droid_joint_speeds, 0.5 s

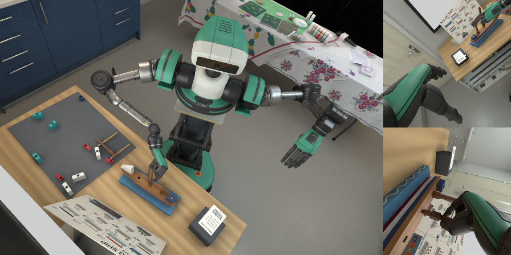R joints 72 64 -88 134 1 -47 8, 502 -114 138, 84 -23 -49, 27 96 2, 0, tips 15 35 124, 16 56 125, 7 45 62, -10 43 56, -22 42 51. L joints 92 118 -50 120 124 -84 -18, 297 412 364, 0 0 -100, -87 49 1, 96, tips 15 12 123, 21 -106 124, 4 -106 125, -13 -107 122, -28 -104 102. Torso joints 244. Base. Camera 894 -8 1146, -59 -1 -81, -25 95 17

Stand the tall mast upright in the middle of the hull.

[0.02, -0.01, -0.07, -0.02, -0.07, 0.01, 0.06, 1.00, 0.000, 0.000, 0.000, 0.000, 0.000, 0.000, 0.000, 0.000, 0.000, 0.000, 0.000, 0.000, 0.000, 0.000, 0.000, 0.00, 0.00, 0.00, 0.00, 0.00, 0.00, 0.00, 0.00, 0.000, 0.000, 0.000, 0.000, 0.000, 0.000, 0.000, 0.000, 0.000, 0.000, 0.000, 0.000, 0.000, 0.000, 0.000, -0.001, 0.000, 0.000, 0.000]
